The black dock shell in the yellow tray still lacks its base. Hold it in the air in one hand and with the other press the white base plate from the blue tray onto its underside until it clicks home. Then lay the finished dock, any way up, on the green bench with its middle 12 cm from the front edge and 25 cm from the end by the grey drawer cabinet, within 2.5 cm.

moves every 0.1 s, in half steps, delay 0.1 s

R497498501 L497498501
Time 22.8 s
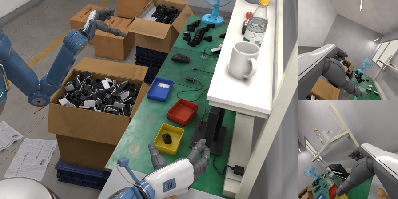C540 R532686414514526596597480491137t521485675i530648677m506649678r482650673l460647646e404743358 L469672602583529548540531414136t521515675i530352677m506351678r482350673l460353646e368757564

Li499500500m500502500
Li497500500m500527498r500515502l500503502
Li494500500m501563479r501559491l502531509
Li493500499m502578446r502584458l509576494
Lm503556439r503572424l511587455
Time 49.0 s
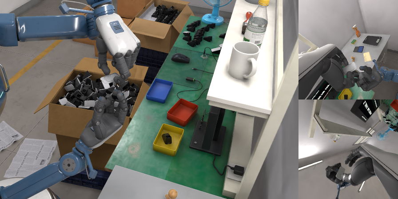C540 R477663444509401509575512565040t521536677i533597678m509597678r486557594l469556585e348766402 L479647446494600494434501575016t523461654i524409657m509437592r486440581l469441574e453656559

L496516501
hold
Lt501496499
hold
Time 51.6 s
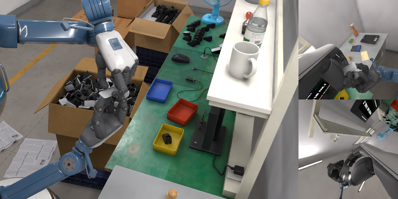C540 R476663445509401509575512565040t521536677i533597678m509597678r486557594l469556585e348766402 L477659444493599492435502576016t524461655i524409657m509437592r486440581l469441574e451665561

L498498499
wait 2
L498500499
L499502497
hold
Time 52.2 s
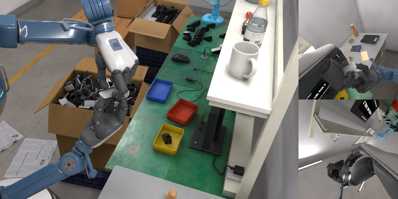C540 R476663445509401509575512565040t522536677i533597678m509597677r486557594l469556585e348766402 L477659444493599492435502576016t524461655i524409657m509437592r486440581l469441574e451665561

hold
Rm500501501
R497496501
Rt499499500
L496498499
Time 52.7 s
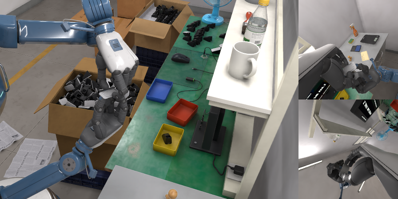C540 R476663445509401509575512565040t522536677i533597678m509597678r486557594l469556585e348766402 L477659444493599492435502576016t524461655i524409657m509437592r486440581l469441574e451666561

L498494499
hold
hold
hold
Lt501497499
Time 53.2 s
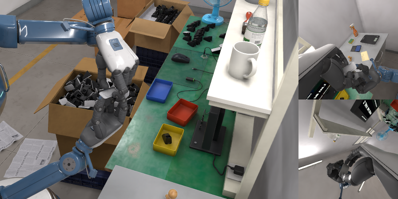C540 R476663445508401509575512565041t521535677i533597678m509597678r486557594l469556585e348766402 L477659444493599492435502576016t524461655i524409657m509437592r486440581l469441574e451665561

Lt500499500i500501500
Lt500501500i500499500
hold
Lt500502500i500498500
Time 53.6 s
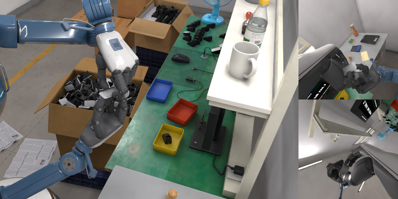C540 R476663445509401509575512565041t521535677i533597678m509597678r486557594l469556585e348766402 L477659444493599492435502576017t524461655i524409657m509437592r486440581l469441574e451665561

Lt499503500i499495500m500501505r500502503l500502503
Lt499506500i499492500m500500508r500502506l501503504
Lm500501510r500501505l501503505
Lt500503500m500500508r500500503l501503504
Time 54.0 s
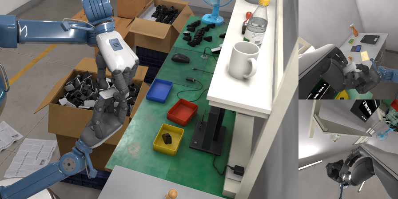C540 R476663445509401509575512565041t521535677i533597678m509597678r486557594l469556585e348766402 L477659444493599492435502576024t523466655i524402657m509438598r486442585l469444578e451665561

Lm500500505r500500503l501501504
Lm500500503
Lr500500503l501500502
Lm500500501r500500503l500500502
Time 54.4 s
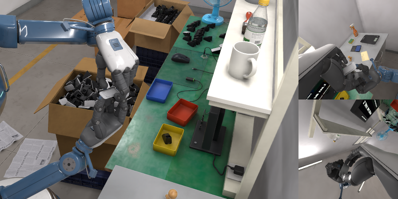C540 R476663445509401509575512565041t521535677i533597678m509597678r486557594l469556585e348766402 L477659444493599492435502576027t524467655i523400657m509438605r486442589l470446582e451665561

Lr500500503l500499502
Lr500500503
Ll500499501
Lr500501502
hold
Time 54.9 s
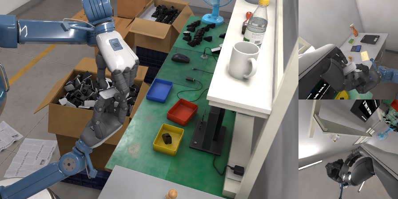C540 R476663445509401509575512565041t521535677i533597678m509597678r486557594l469556585e348766402 L477659444493599492435502576027t524467655i523400657m509438605r486443594l469445584e451665561

L496496501
L497492501
L497484501
L499468502
L499456502
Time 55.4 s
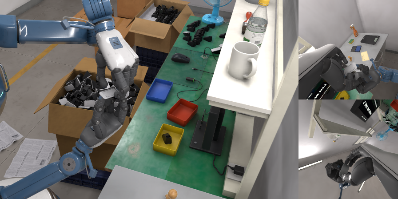C540 R477663445509401509575512565041t521535677i533597678m509597678r486557594l469556585e348766402 L477657444493599492435502576027t524467655i523400657m509438605r486443594l469445584e452664560

L501454504
L499464504
L499478502
hold
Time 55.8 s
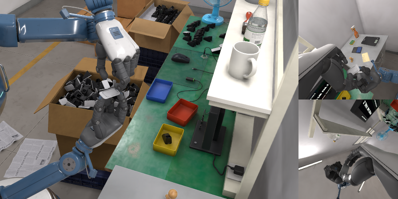C540 R476663445509401509575512565041t521535677i533597678m509597678r486557594l469556585e348766402 L478649445493599492435502576027t524467655i523400657m509438605r486443594l469445584e453659559

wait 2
Li500499500
Lt500503505i499494507
Lt500515517i497480518
Lt500531522i498463520
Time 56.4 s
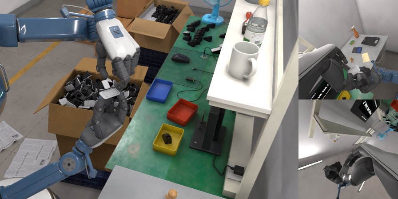C540 R476663445509401509575512565041t521535677i533597678m509597678r486557594l469556585e348766402 L478649445493599492435502576028t524468656i523398658m509438605r486443594l469445584e453658559

Lt502539515i500465512
Lt500531504i501474501
Lt498516499
Lt497507499
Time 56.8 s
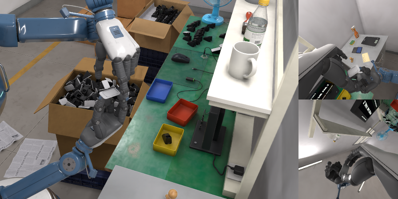C540 R476663445509401509575512565041t521535677i533597678m509597678r486557594l469556585e348766402 L478649445493599492435502576089t525508677i521356678m509438605r486443594l469445584e453658559

Lt498504499
L499496504t499496501i500501501
L509494516498494495500t500491501i500505501
L524492534495488492500t500488501i500508502
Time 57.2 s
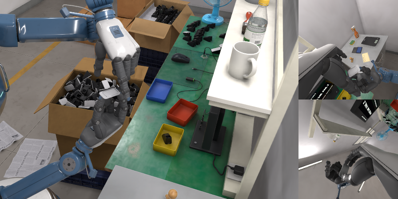C540 R476663445509401509575512565041t521535677i533597678m509597678r486557594l469556585e348766402 L478649445493599492435502576096t522513676i521353677m509438605r486443594l469445584e453658559

L541488557490482486500t500489500i500509501
L552486574487476483500t499490500i500510501
L557488582486472480500t499489500i500510500
L557496582485470482500t500489500i500510500
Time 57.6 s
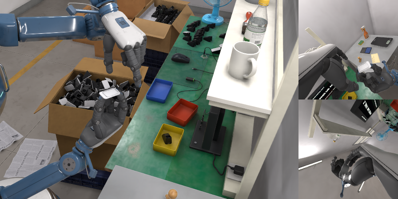C540 R476663445509401509575512565041t521535677i533597678m509597678r486557594l469556585e348766402 L488646456505599484426514566075t521498677i521365678m509438605r486443594l469445584e449661569

L555512577487470483500t500489500i500511500
L551534572491468484500t500489500i500511500
L541560562494468487500t500490500i500511500
L534580553495470490500t500491500i500511500
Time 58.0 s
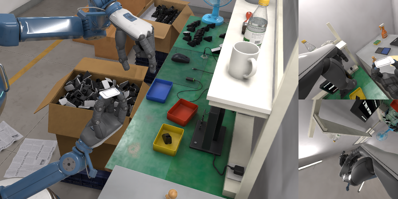C540 R476663445509401509575513565041t521535677i533597678m509597678r486557594l469556585e348766402 L500650472520596479416528547054t521484677i522379678m509438605r486443594l469445584e442668583

L525594543496472494500t500491500i500511500
L519598537497472497500t500491500i500511500
L516600533499472497500t500491500i500511500e463556525
L516598531499474496500t500491500i500511500
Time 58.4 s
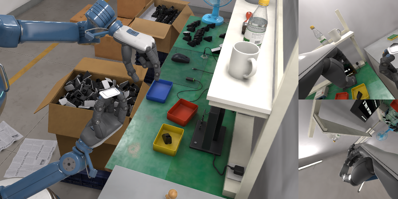C540 R476663445509401509575513565041t521535677i533597678m509597678r486557594l469556585e348766402 L506669481528594480410533528036t521473677i522393678m509438605r486443594l469445584e433681591

L517598534499474496500t500495499i500508499m500500499r500500499l501500499
L517600534499474497500t500501500i499501500m500500501l501500500
L517600534499474497500t500499500i499501500m500500501
L518598532499474497500t500496499i500504499m500500501e466552505
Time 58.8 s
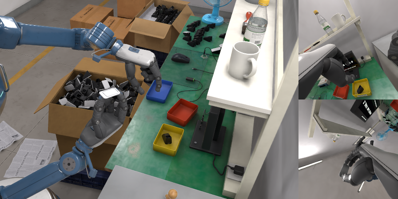C540 R476663445509401509575512565041t521535677i533597678m509597678r486557594l469556585e348766402 L510689489533593484407535511027t521468676i521400678m509438605r486443593l470445584e425693595

L517598534499472497500t501485497i502516497m500500496r500499497l500499497e467550503
L517600534499472497500t500499500i500501500m500499500r500500501l500500501e468550499
L517600534499474497500t500496500i500504500m500500499r500500499l500500499
L518598532499474497500t500507502i499492502m500500503r500500502l500501502
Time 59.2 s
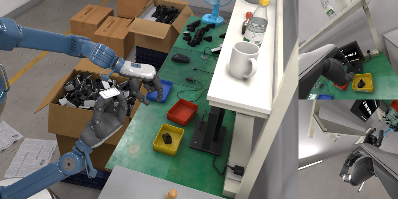C540 R476663445509401509575512565041t521535677i533597678m509597678r486557594l469556585e348767402 L515712497538592489407537491018t521462676i522406678m509438604r486443593l470444584e416706596

L521598529499476497500l500500501
L526602522501480498500e476544483
L532600512501486498500e483538481
L535596502501492498500e489534477
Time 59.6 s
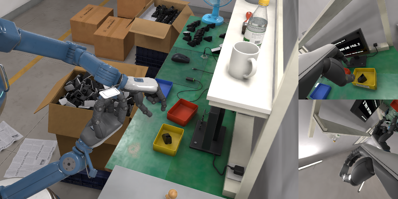C540 R476663445509401509575512565041t521535677i533597678m509597678r486557594l469556585e348766402 L519729502539592493410537479023t522465677i522402678m509438606r486443594l470445585e412713594

L534584495e494530476
L527564495e497522480
L518542496e499514485
L510528495
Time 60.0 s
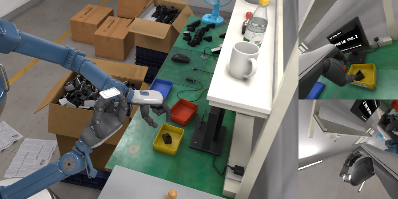C540 R477663445509401509575512565041t521535677i533597678m509597678r486557594l469556585e348766402 L526745502540592494410538477024t522465677i522402679m509438606r486443594l470445585e410719591

L506512496
hold
hold
hold
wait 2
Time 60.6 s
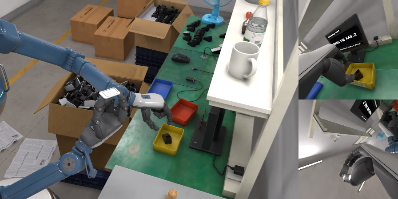C540 R476663445509401509575512565041t521535677i533597678m509597678r486557594l469556585e348766402 L527748502540591494410538477024t522465677i522402679m509438606r486443594l470445585e409720590

L501496498
hold
L499496497
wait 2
L503500499500500506500t500498500i500502500
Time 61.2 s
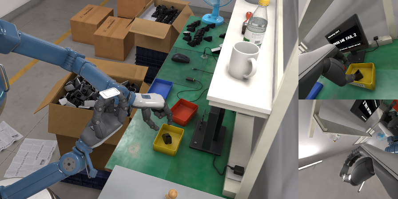C540 R476663445509401509575512565041t521535677i533597678m509597678r486557594l469556585e348766402 L527748501540591494410538477024t522465677i522402679m509438606r486443594l470445585e409720589

L509502499501500515500
L518504498501498526500
L520508499502498535500
L520508497501500539500
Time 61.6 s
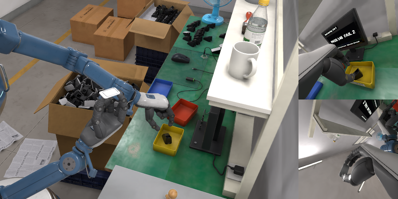C540 R476663445509401509575512565041t521535677i533597678m509597678r486557594l469556585e348766402 L529750501528596495406526477021t522464677i522404679m509438606r486443594l470445585e413718587

L522510499501500539500e556464463
L522510497501500539500
L522510497502500537500
L517520495501500532500
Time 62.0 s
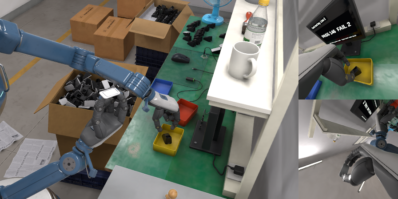C540 R476663445509401509575512565041t521535677i533597678m509597678r486557594l469556585e348766402 L533753501501600495403500477021t522464677i522404679m509438606r486443594l470445585e424712580

L513532498501500526500
L506544500501500515500
L502548501
L498542499
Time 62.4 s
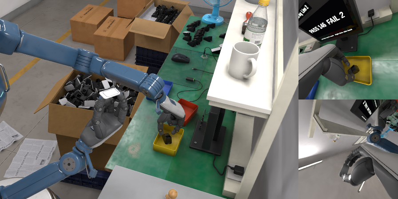C540 R477663445509401509575512565041t521535677i533597678m509597678r486557594l469556585e348766402 L535760501484599496404484477021t522463677i522404679m509438606r486443594l470445585e430709572

L498528499501500498500
L498510499
hold
hold
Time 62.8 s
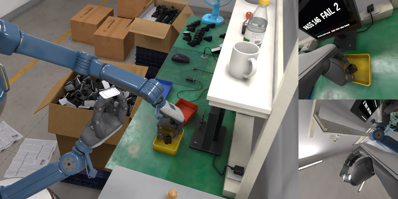C540 R476663445509401509575512565041t521535677i533597678m509597678r486557594l469556585e348766402 L534766501485599496404484477021t522463677i522404679m509438606r486443594l470445585e429712571

hold
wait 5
L497500503503498491500t500496500i500505500
L498500506505498481500t500495500i500507500
L496502505506498477500t500495500e482512519
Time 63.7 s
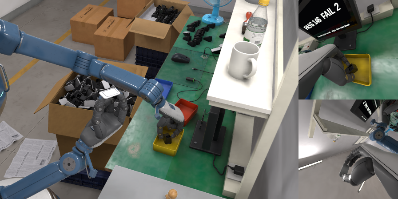C540 R477663445509401509575512565041t521535677i533597678m509597678r486557594l469556585e348766402 L535766502487599497404486476020t522463677i522404679m509438606r486443594l470445585e428712572

L497500503505498481500t499495500i500507500
Lt500499499i500504499
L498500499501500496500t500491498i501511497m500500497r500500498l501500498
Lt502482495i503519494m500501495r500500496l501499496
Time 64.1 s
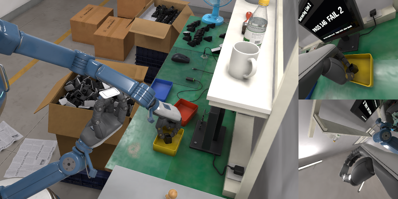C540 R476663445508401509575512565041t521535677i533597678m509597678r486557594l469556585e348767402 L535766503500600500403500475013t522459677i522410679m509438606r486443594l470445585e425714575

Lt502475493i504524492r500500496
Li504523492m500500495r500500496l501499496
Lt502475493i504524492m500500495r500500496l501499497
Lt502476493r500500496l501499497
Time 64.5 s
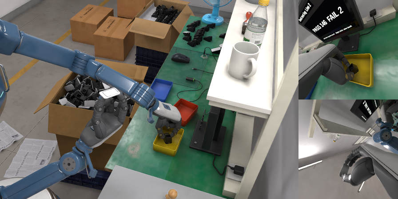C540 R476663445509401509575512565041t521535677i533597678m509597678r486557594l469556585e348767402 L535766503500600500403500475011t522458676i522412678m509439601r486443590l470444581e425715575

Lm500500496r499499496l500499497
Li503525491m500500496r499499496l500500497
L498492499m500500496r500499496l500500497
L498478499m500500496r500499496l500499497
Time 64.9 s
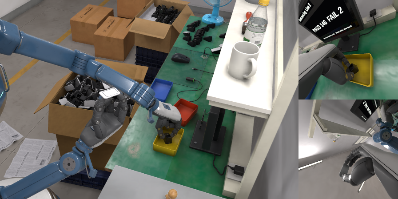C540 R476663445509401509575512565041t521535677i533597678m509597678r486557594l469556585e348767402 L535766503500600500403500475011t522457677i523412679m509438595r486442585l470442576e425715575

L498458499
L498440499500502500500m500499497r499498498l500499498
L499420497500504500500
L498398495501506498500i504524492m500498498r499498498l500499499e522460510
